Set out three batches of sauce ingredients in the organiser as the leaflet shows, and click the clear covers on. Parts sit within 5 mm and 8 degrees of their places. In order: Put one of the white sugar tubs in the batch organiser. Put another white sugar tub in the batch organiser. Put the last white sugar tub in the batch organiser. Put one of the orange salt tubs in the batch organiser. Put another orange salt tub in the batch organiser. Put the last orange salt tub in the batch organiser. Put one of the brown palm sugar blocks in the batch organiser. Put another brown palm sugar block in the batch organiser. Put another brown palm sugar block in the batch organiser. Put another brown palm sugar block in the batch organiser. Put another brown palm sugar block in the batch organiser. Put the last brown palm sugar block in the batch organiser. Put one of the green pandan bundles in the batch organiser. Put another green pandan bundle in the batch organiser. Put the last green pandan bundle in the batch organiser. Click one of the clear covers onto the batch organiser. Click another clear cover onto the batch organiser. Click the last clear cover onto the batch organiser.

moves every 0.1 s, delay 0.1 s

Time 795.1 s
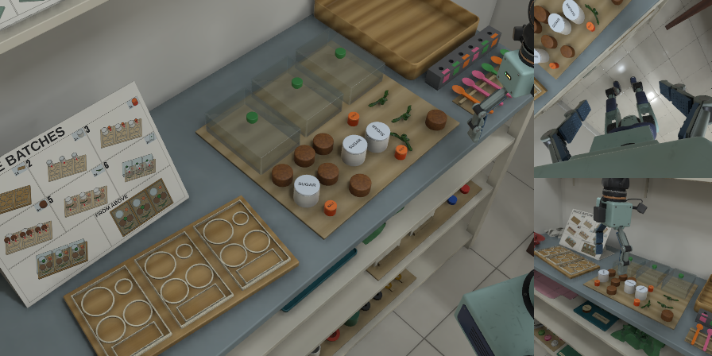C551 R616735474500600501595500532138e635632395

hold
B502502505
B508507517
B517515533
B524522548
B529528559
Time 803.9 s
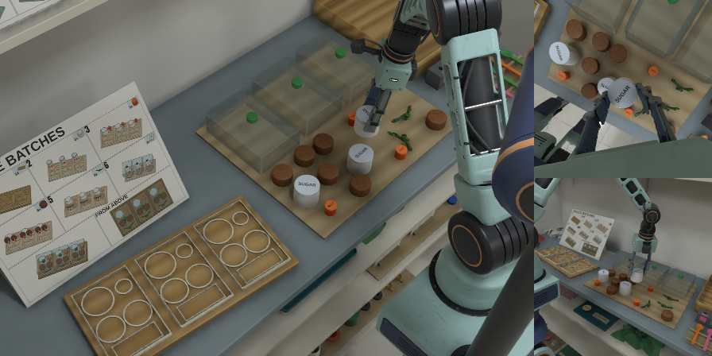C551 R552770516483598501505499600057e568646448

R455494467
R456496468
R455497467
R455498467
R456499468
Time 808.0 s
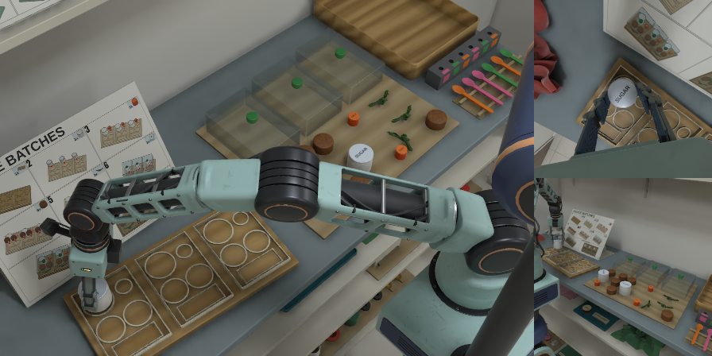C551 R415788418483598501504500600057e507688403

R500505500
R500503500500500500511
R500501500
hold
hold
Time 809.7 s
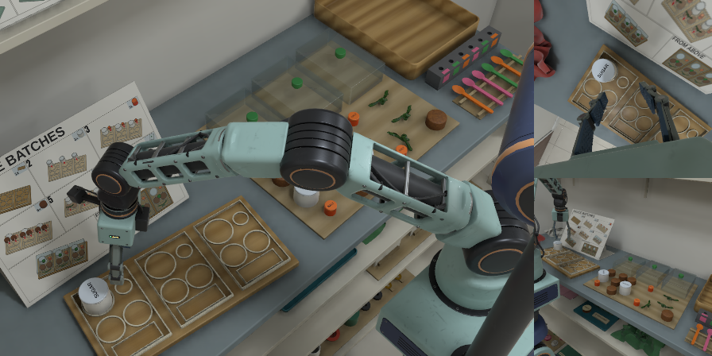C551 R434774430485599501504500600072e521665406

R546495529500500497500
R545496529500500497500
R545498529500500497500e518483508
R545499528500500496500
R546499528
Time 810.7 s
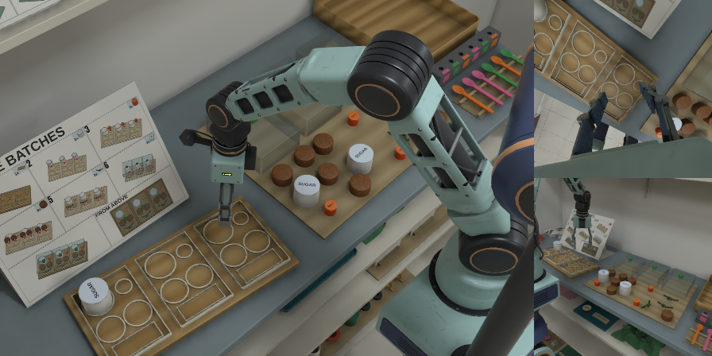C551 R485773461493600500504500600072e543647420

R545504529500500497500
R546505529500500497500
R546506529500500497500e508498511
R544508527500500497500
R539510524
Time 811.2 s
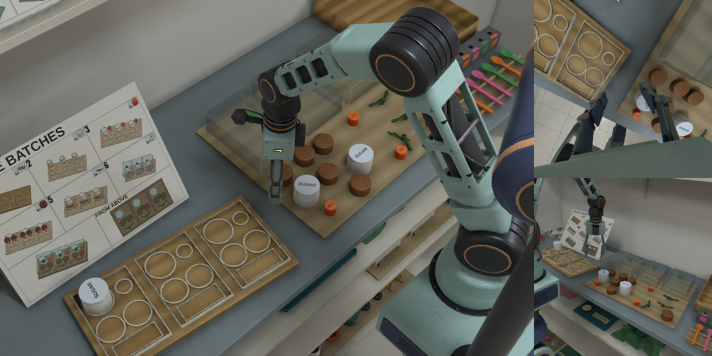C551 R510775477497600500505500600072e549645427

R533511521501500498500
R525513515
R516514510500500498500
R508512505
R502509502
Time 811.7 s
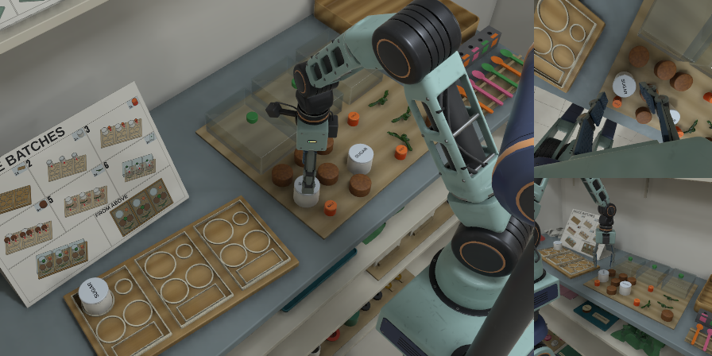C551 R524783486500600500505500600072e549647434

R500504500
hold
hold
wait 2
R499503500
R498507500
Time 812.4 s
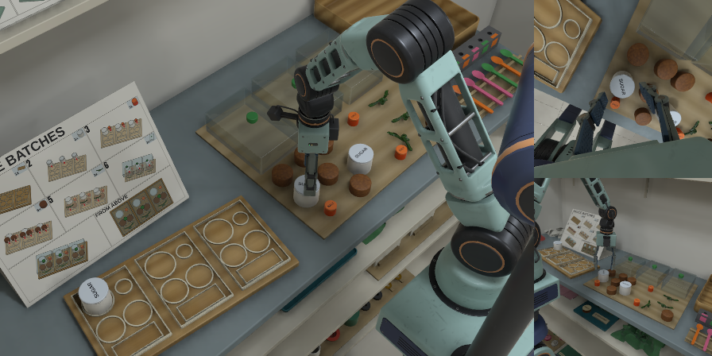C551 R524784486500600500505500600072e549648435

R498513500
R499517500
R500516500
R500513500
R500509500
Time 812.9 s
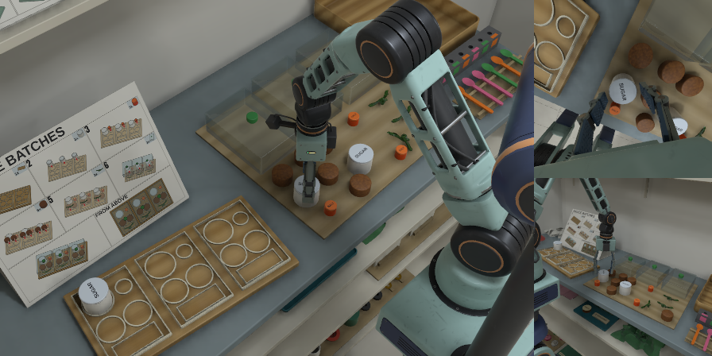C551 R523792486500600500505500600072e545652439

R500506500
hold
hold
R500500500500500501479
hold
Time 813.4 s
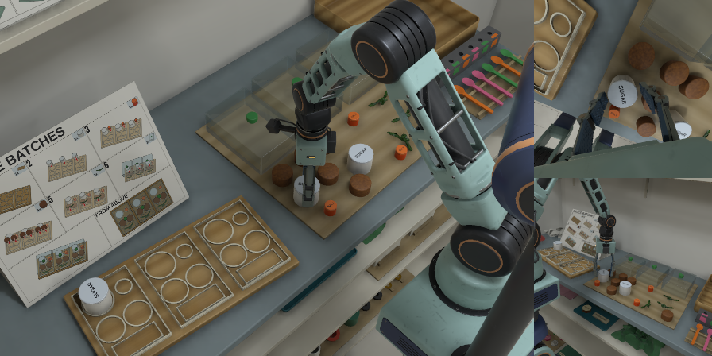C551 R523794486500600500505500600069e545653440

hold
hold
hold
hold
R500495500
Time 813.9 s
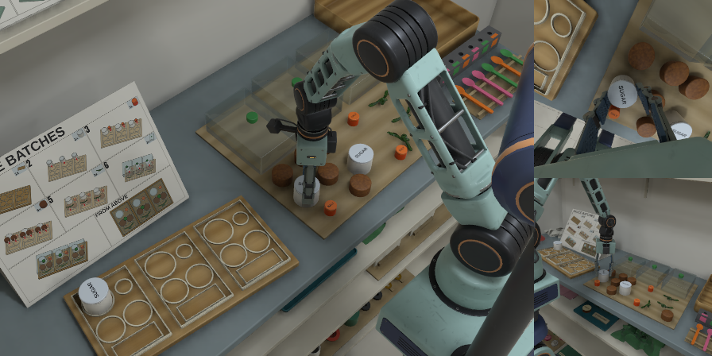C551 R523793486500600500505500600057e545653440

R498490499
R491486495
R481484489
R469483482
R461485477e487499475
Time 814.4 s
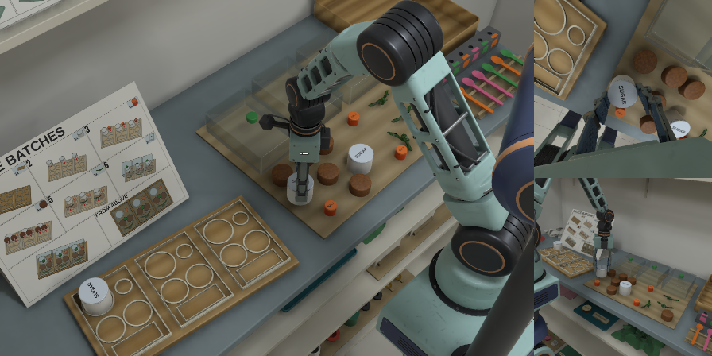C551 R515786482499600500505500600057e545650433

R456488474500500499500e484502476
R453490472e485504479
R452492471
R452493471
R452495472
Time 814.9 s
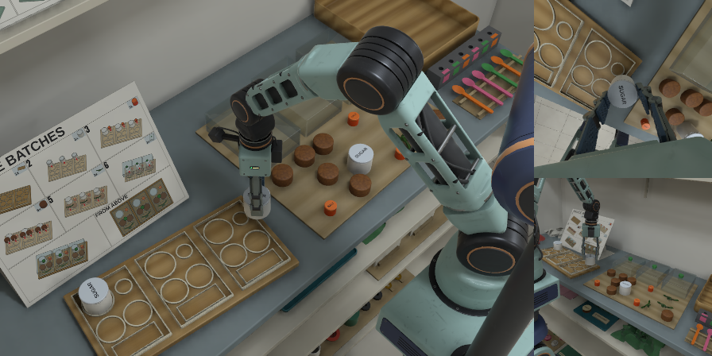C551 R487781465501600500505500600057e536652421

R451496472
R451497471
R452497471
R452499472e479518484
R453501473
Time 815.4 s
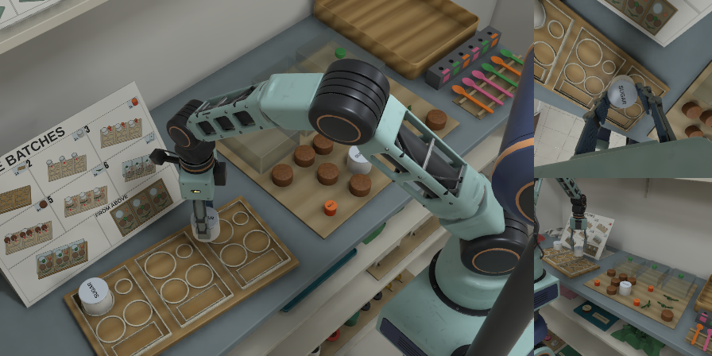C551 R464779451501600500505500600057e525661414

R456504474
R463506478
R471508483
R480511488
R489511494
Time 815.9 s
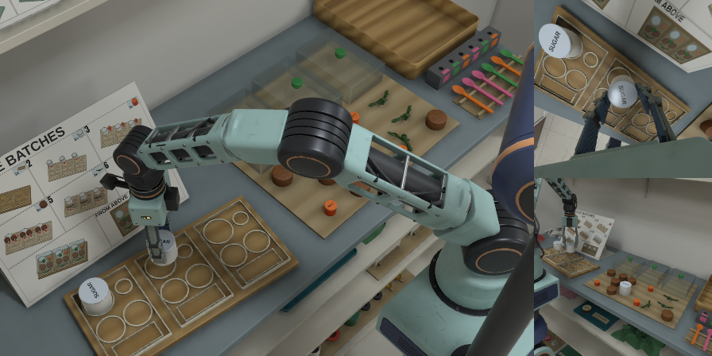C551 R444784440501600500505500600057e516672410

R497508498
R500504500
hold
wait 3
R500501500
R500503500
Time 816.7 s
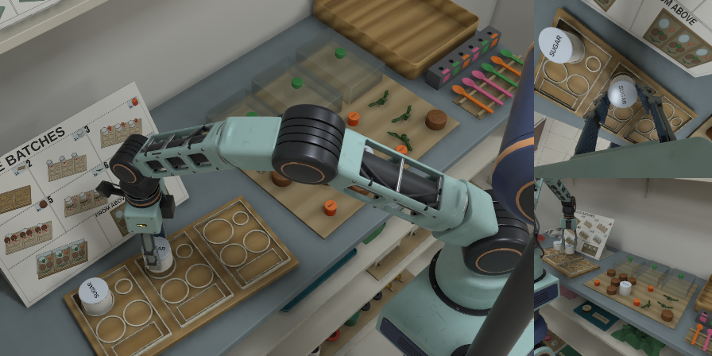C551 R444786439500600500505500600057e515674410

R500506500
R501509500
R501509500
R500507500
R500505500
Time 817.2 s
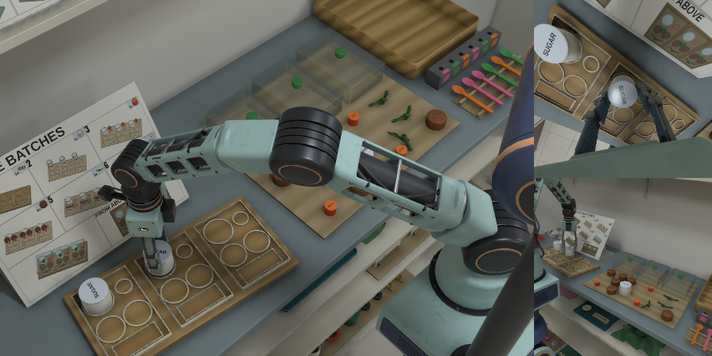C551 R444790439500600500505500600057e514676410

R500503500500500500511
hold
hold
hold
hold
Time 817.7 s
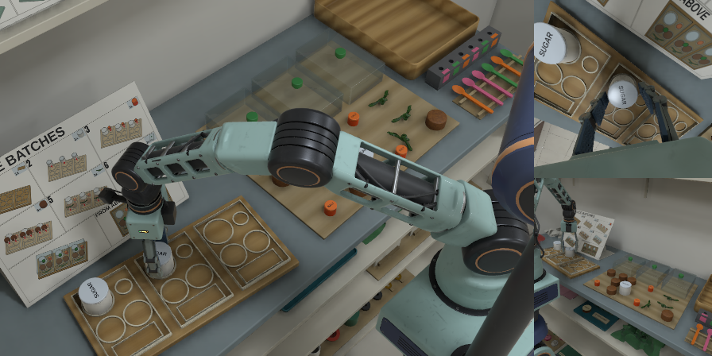C551 R444791439500600500505500600068e513676410

hold
R500496500
R500490500
R501481501
R505475504500501500504
R518474511500504500500
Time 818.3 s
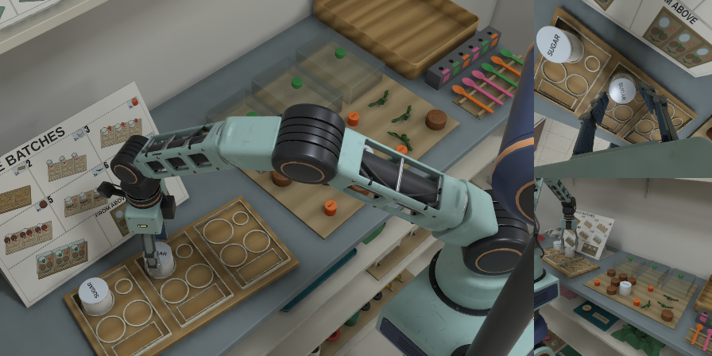C551 R445783440500600500505500600068e516672410

R531476519500507500500
R540480526500509500500e523473503
R543486529500510499500
R545491529500511499500
R546493529500511499500
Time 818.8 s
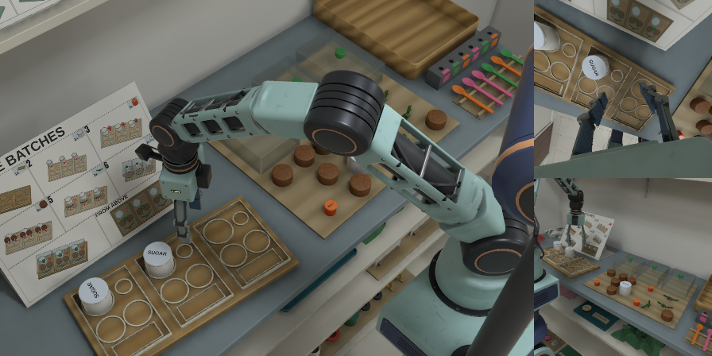C551 R466774453500600500522500598072e528658413

R547495530500511499500
R547496530500510499500
R547497530500510499500
R546498529500510499500e516489508
R546499529500511499500e514491508
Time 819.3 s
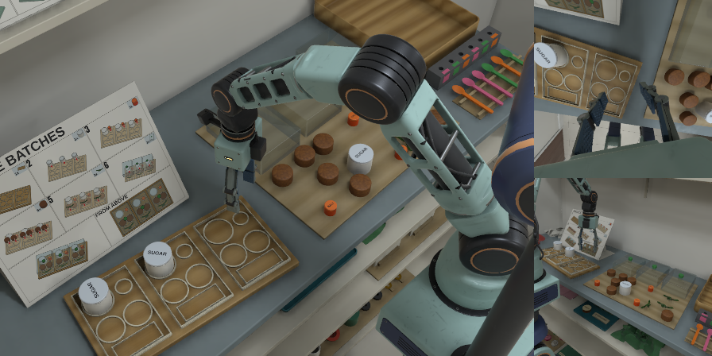C551 R495772471500600500543500590072e540649419

R545500529501511500500e514493510
R547501530501510500500e513494512
R547502529500510499500
R546502529500511499500
R546503529500511499500
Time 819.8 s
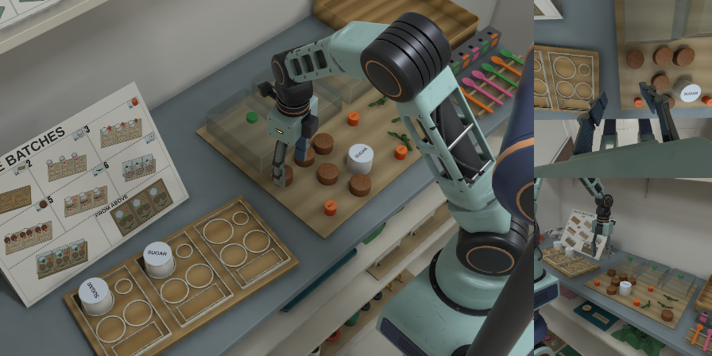C551 R517773486500600500559500581072e547646426

R547504530500510499500
R546506529500510499500
R546507529501511500500
R544508528501510500500
R541509526500509499500e503508521
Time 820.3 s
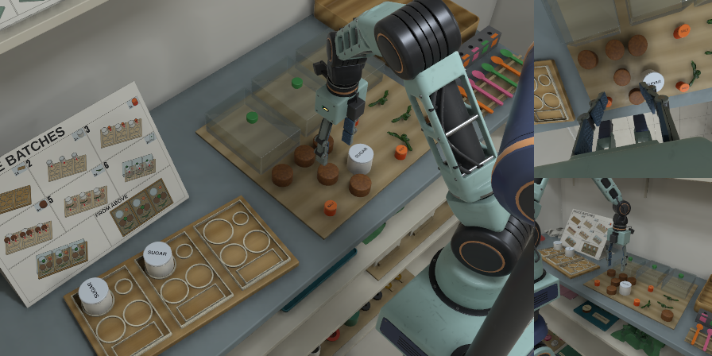C551 R543776501500600500573500568072e552647437

R535510523500508499500e501510520
R526513516500506500500e500509518
R517514510501504500500
R508512506
R502509502
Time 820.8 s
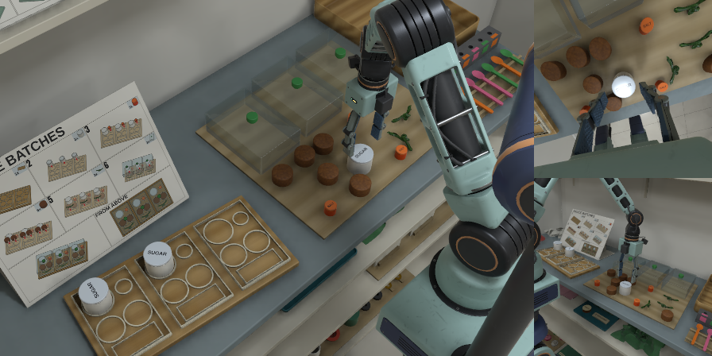C551 R555783510500600500580500560072e552652447

R500505500
hold
hold
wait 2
R500503499
R500507499
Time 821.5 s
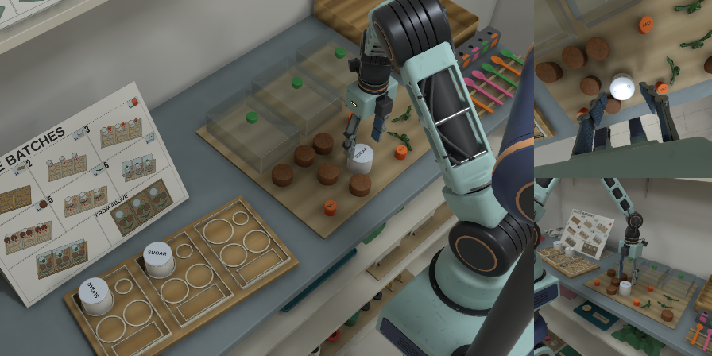C551 R555784509500600501580500561072e552653447

R500512499
R500516499
R500517499
R501514499
R501509500
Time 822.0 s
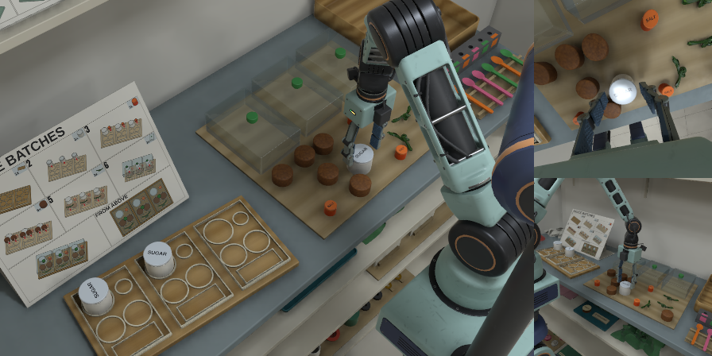C551 R555792509500600500580500561072e550656452

R500505500
hold
hold
R500500500500500500479
hold
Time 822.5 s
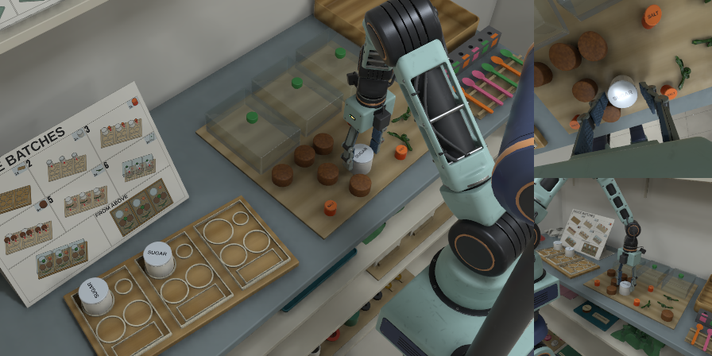C551 R555793509500600500580500561072e550657452

hold
hold
hold
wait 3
R500496500
R500490500
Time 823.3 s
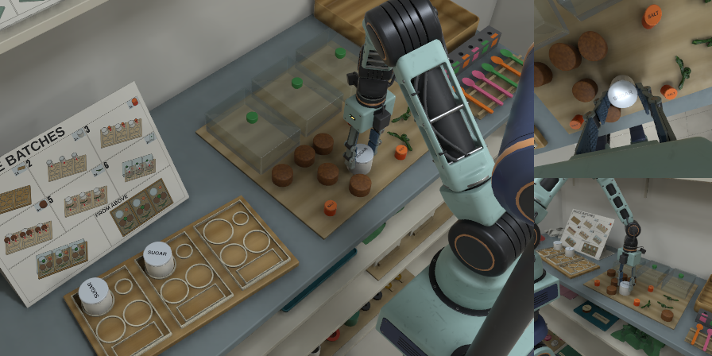C551 R555793509500600500580500561057e550657452

R499480500
R496472498
R485467492
R473467484
R462473478
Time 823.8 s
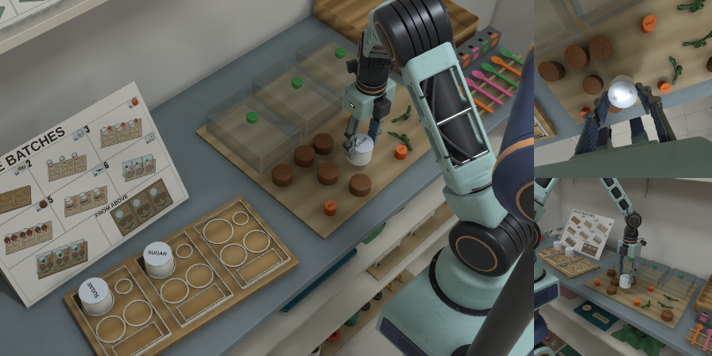C551 R551780507500600501580500560057e552649441

R457482474
R453489473e489496474
R452493472e487499477
R452496472e487501480
R452499471e487503482
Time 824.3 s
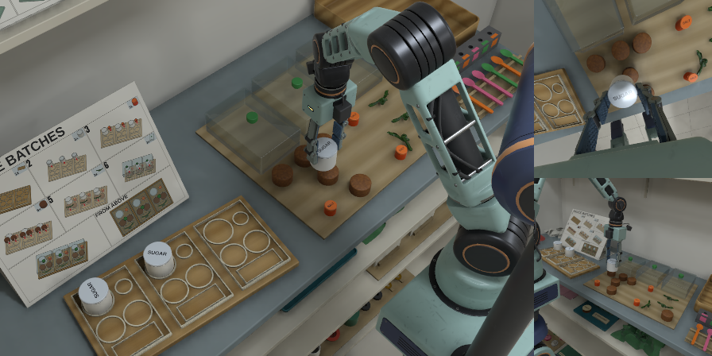C551 R524772490501600500580499560057e546647426

R452501471e486505484
R452503471e484507485
R452505472e482509486
R452507471e481512486
R453509472e480514487
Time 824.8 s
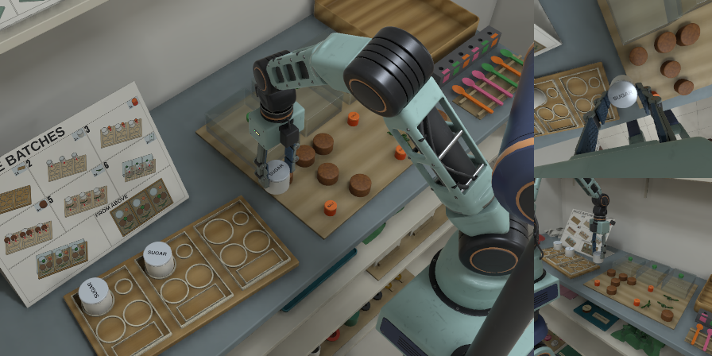C551 R497774475501600500580499560057e537651418

R454511473e479515488
R458512475e480516489
R464514479e482516491
R473515484
R481515489
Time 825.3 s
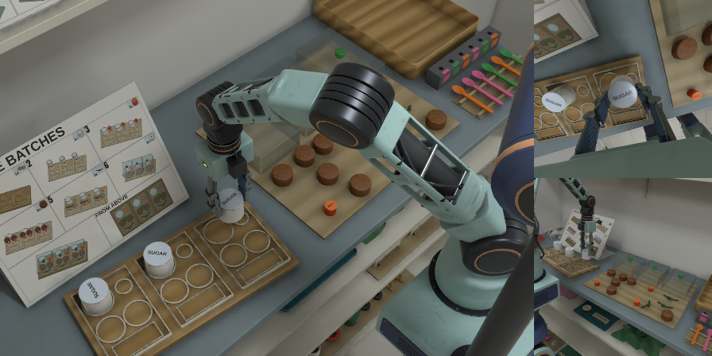C551 R477780463501600500580499560057e526660412

R491512495
R498508498
R500504500
hold
hold
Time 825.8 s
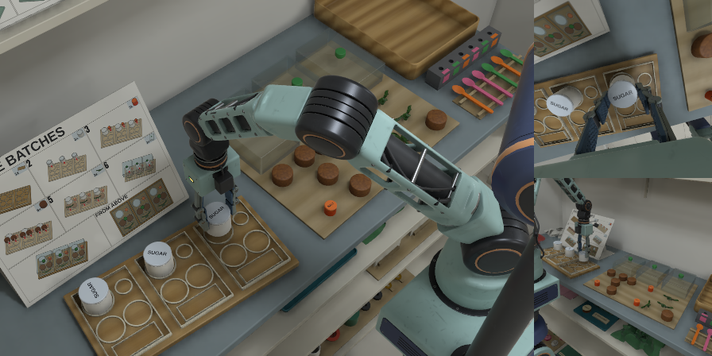C551 R474785461500600500580500560057e524663412

hold
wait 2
R501501499
R501503499
R500506499
R500509499
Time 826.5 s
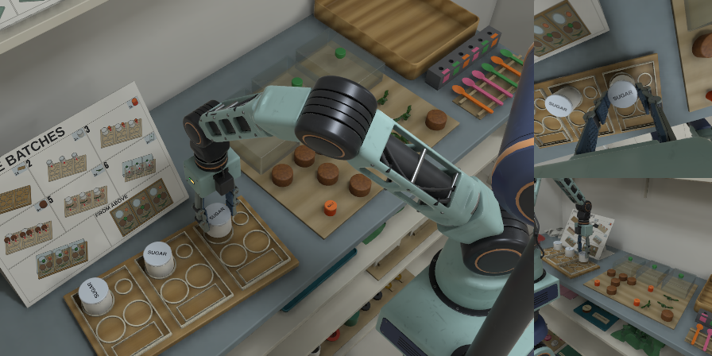C551 R474788460500600500580500560057e523663412

R500509499
R500507500
R500504500
R500503500500500500511
hold
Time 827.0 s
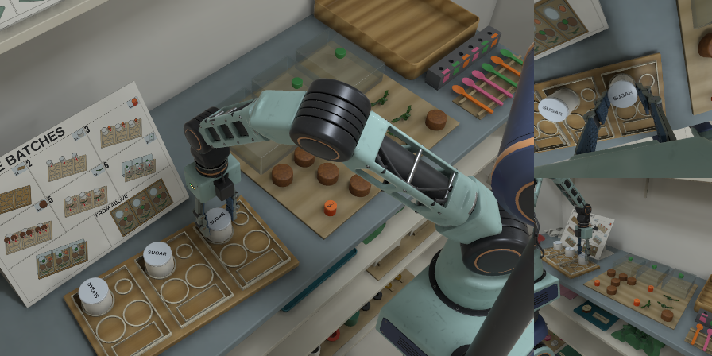C551 R474791460500600500580500561058e522665413

hold
hold
hold
hold
R500496500
R500490500
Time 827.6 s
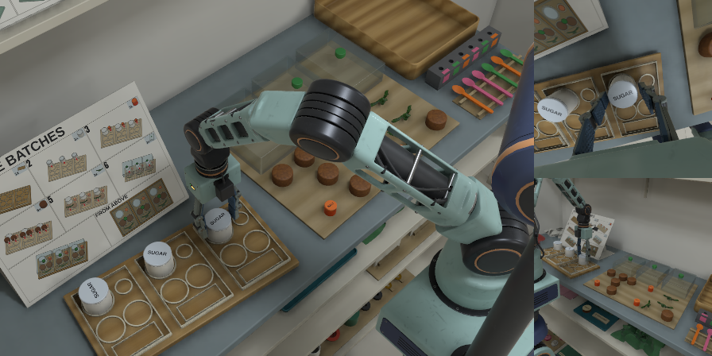C551 R474790460500600500580500560068e522665413

R501481501
R503474504500500500474
R513472514
R523475524500499500500
R532480534e516486514
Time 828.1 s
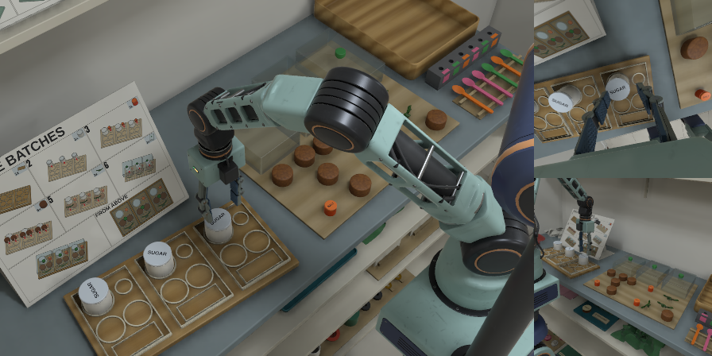C551 R479777466500600500579500561048e529657414

R536487537499499500500e513490517
R536493539
R537496540500499500500
R538499540
R538500539500499499500
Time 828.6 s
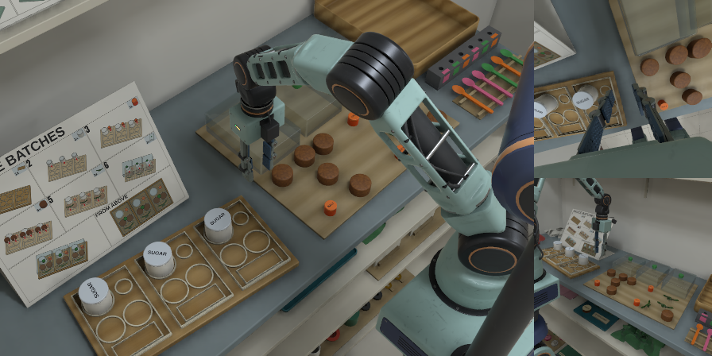C551 R502773489499600500578501562042e536653426

R538501540500498499500
R538502540e507504524
R537504539501499500500e506506524
R537505539501499500500e507507526
R538506540500499500500e508509528
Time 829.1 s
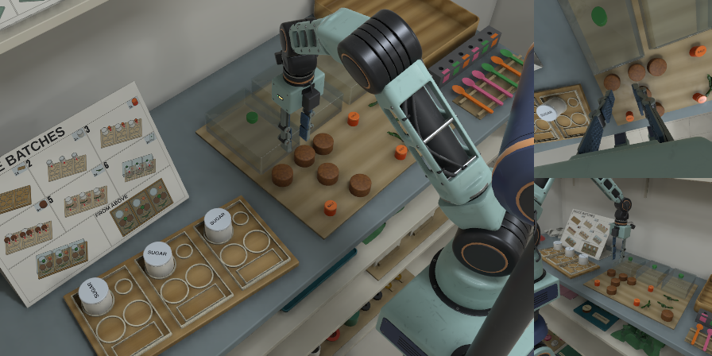C551 R523775511500600499576500565042e540656440

R538507540500499500500
R537508539
R536509539501499500500
R536511538
R536512537501499500500
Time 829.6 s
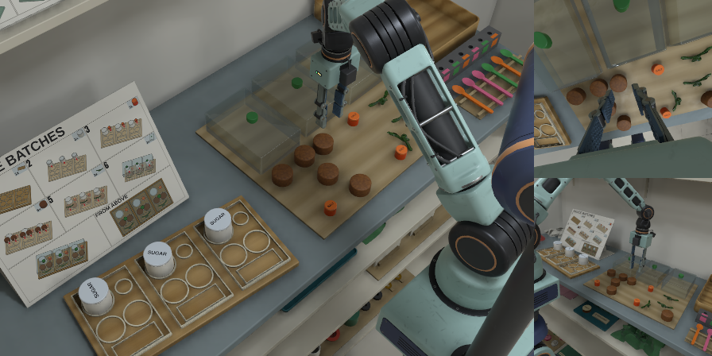C551 R543780533500600499575501566042e547663457

R533513534501499500500
R527514529501499500500
R519516521e506517519
R512516513e502514513
R506513506501500500500e500509507
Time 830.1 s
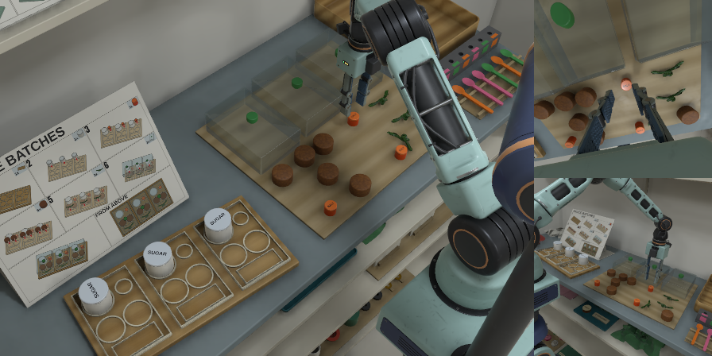C551 R554788544500600499574500567042e552673470

R502509501
R500504500
hold
hold
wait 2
R500504499
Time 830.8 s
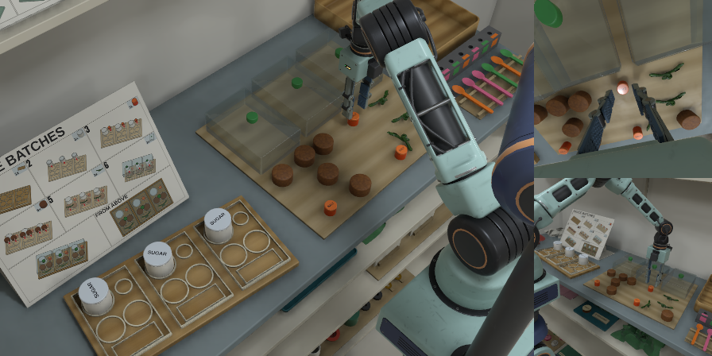C551 R555790545500600500574500567042e551674470

R501508499
R501512499
R500513500
R500511500
R500507500500499500500
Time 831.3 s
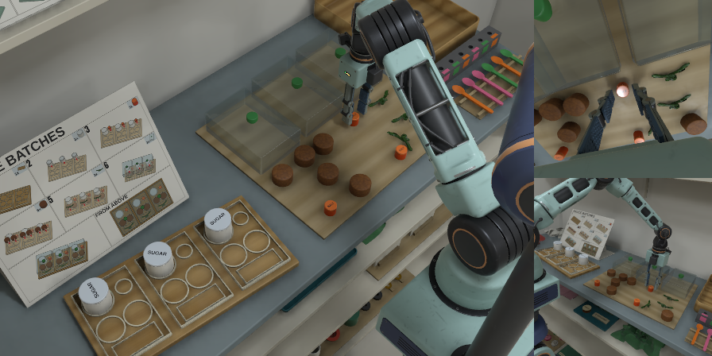C551 R555796545500600500574500567042e551677472

hold
hold
R500500500500500500481
hold
hold
hold
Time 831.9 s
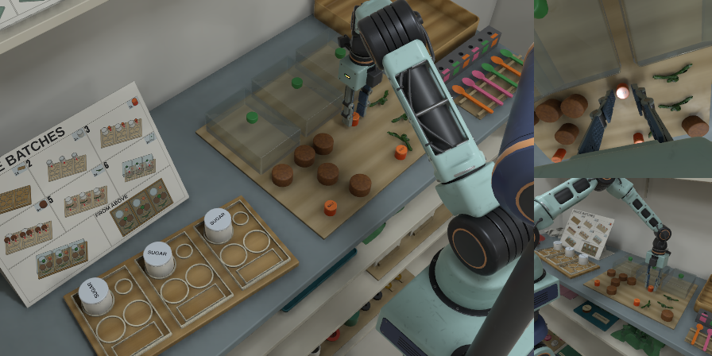C551 R555797545500600500574500568028e551677473

hold
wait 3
R500496500
R500490500
R497483498
R492478494500499500500
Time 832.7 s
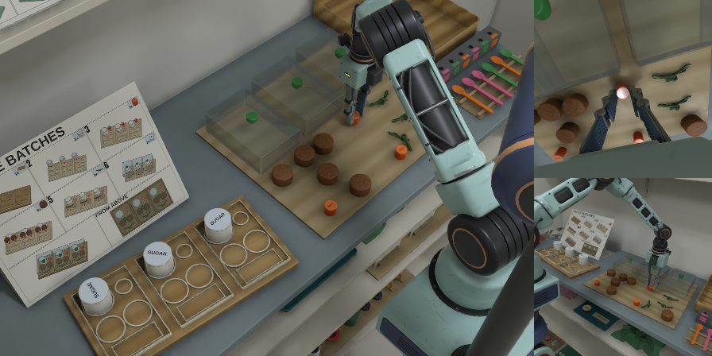C551 R554793544500600500574500568027e551675471

R482479483500496500500
R471483473500493500500
R464486467499491499500
R461487464499491499500e484484471
R461489463499491500500e485485470
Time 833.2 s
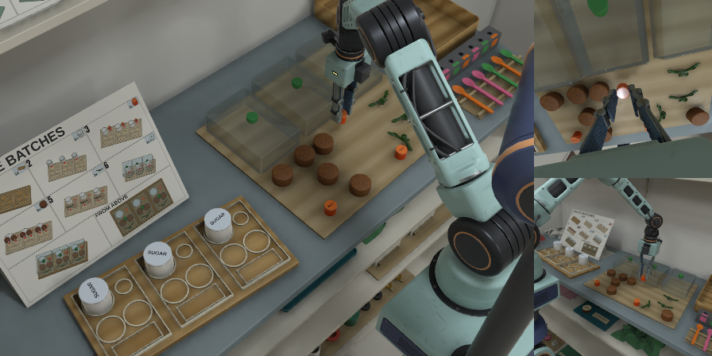C551 R539783530500600500565500576027e546664458

R461490464499491500500
R461492464499491500500
R461493464500491500500
R461493464500490500500
R460493464499491500500
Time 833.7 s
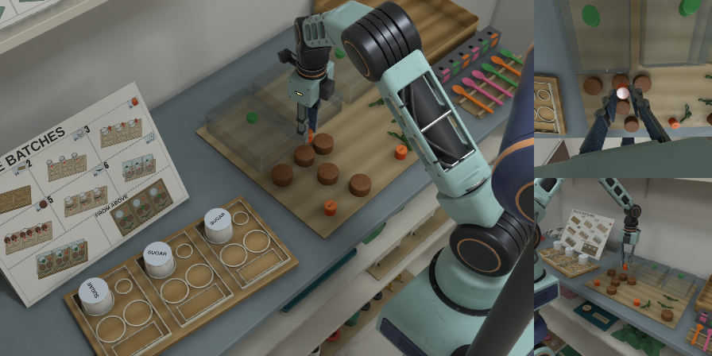C551 R519779512500600501552499586027e541657443

R460493463499491500500
R460494463499490500500e490496476
R460495463500490500500
R460496464500491501500
R460496464499491501500
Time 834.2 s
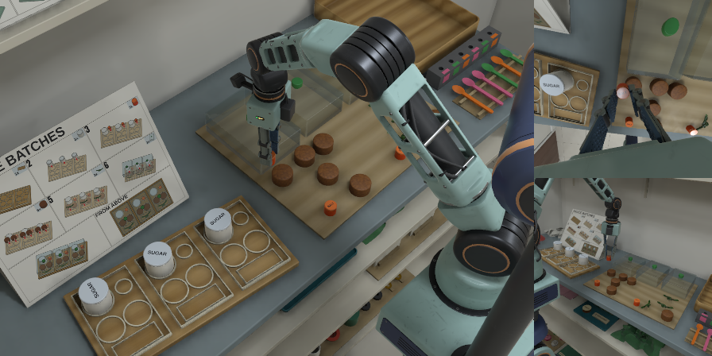C551 R495776490500600500534500594027e536656430

R460495463499491500500
R460496463500491500500
R460497463500490501500
R461498463500490501500e487507482
R460499463500491500500
